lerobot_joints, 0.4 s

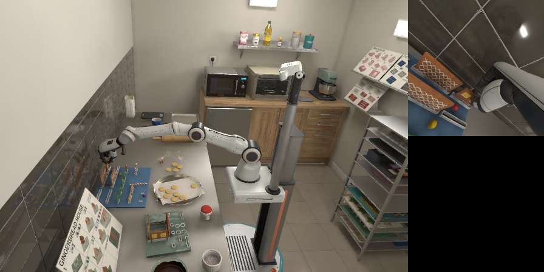R joints 9 66 36 -23 36 -11, 969 -170 88, 13 -26 -96, 99 -4 15, 0, tips 22 54 176, 24 76 178, 9 62 98, -14 57 88, -30 57 79. Torso joints 581. Base. Camera 558 1387 1100, -12 -88 -46, -99 11 6
{"j1.pos": 9.0, "j2.pos": 66.2, "j3.pos": 36.5, "j4.pos": -23.2, "j5.pos": 35.8, "j6.pos": -10.6, "grip.pos": 0, "thumb_x.pos": 21.6, "thumb_y.pos": 54.1, "thumb_z.pos": 176.2, "index_x.pos": 23.5, "index_y.pos": 76.4, "index_z.pos": 177.9, "middle_x.pos": 8.8, "middle_y.pos": 62.1, "middle_z.pos": 98.4, "ring_x.pos": -13.7, "ring_y.pos": 56.9, "ring_z.pos": 87.6, "little_x.pos": -29.9, "little_y.pos": 56.7, "little_z.pos": 78.8, "t1.pos": 580.6, "forward.pos": 0.0, "left.pos": 0.0, "turn_left.pos": 0.0}

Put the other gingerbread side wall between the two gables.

{"j1.pos": 8.1, "j2.pos": 52.9, "j3.pos": 51.3, "j4.pos": -18.5, "j5.pos": 33.5, "j6.pos": -16.0, "grip.pos": 0, "thumb_x.pos": 22.5, "thumb_y.pos": 62.9, "thumb_z.pos": 173.5, "index_x.pos": 24.7, "index_y.pos": 68.2, "index_z.pos": 175.1, "middle_x.pos": 8.8, "middle_y.pos": 62.2, "middle_z.pos": 92.0, "ring_x.pos": -14.1, "ring_y.pos": 58.3, "ring_z.pos": 81.3, "little_x.pos": -30.0, "little_y.pos": 57.9, "little_z.pos": 74.9, "t1.pos": 580.6, "forward.pos": 0.0, "left.pos": 0.2, "turn_left.pos": 0.0}
